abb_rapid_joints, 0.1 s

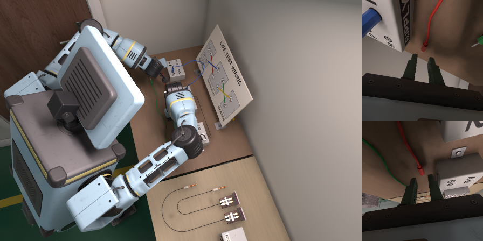R joints 128 6 -116 79 -74 103 -1, 488 -114 38, -21 -53 -82, 93 -36 -1, 25. L joints 131 27 -123 93 -119 84 -33, 626 270 44, 43 55 -72, -90 35 -28, 24. Torso joints 392. Base. Camera 152 -481 1169, 30 32 -90, 79 -61 4
T_ROB_R: MoveAbsJ [128.2,5.6,-116.4,79.0,-74.3,102.5,-1.1], vmax, fine, tool0;
T_ROB_R: g_MoveTo 24.6;
T_ROB_L: MoveAbsJ [131.5,26.6,-123.5,92.5,-118.6,84.0,-33.1], vmax, fine, tool0;
T_ROB_L: g_MoveTo 24.0;
Set_torso [391.7];
Set_base [0.0,0.0,0.0];

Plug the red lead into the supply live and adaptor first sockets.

T_ROB_R: MoveAbsJ [126.4,5.2,-117.1,78.1,-75.3,101.4,-0.6], vmax, fine, tool0;
T_ROB_L: MoveAbsJ [129.6,25.7,-123.8,90.8,-119.7,82.6,-32.7], vmax, fine, tool0;
